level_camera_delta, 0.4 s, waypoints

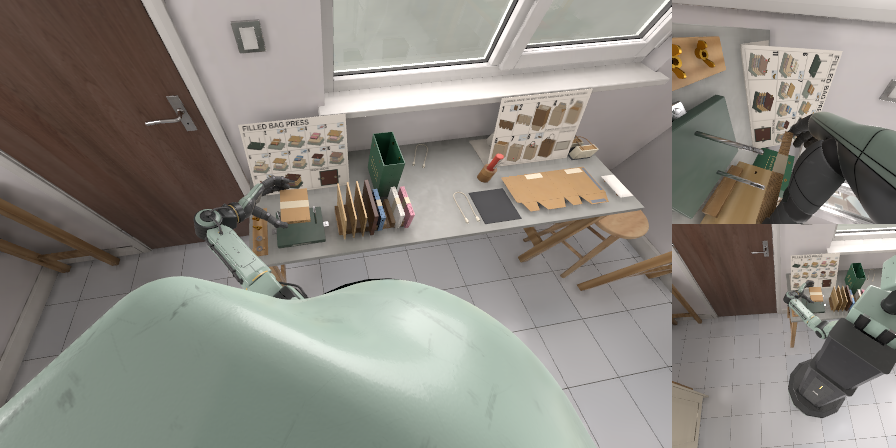R -181 728 502, 87 47 11, -10 -5 99, 115, tips 20 -21 142, 28 136 143, 5 128 146, -16 136 139. Base. Head 34 60. Camera 1622, 0 86 50, 100 0 0

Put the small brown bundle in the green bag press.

R500526501504499494500t500506501i499486505m500500500r500500500 B500500500
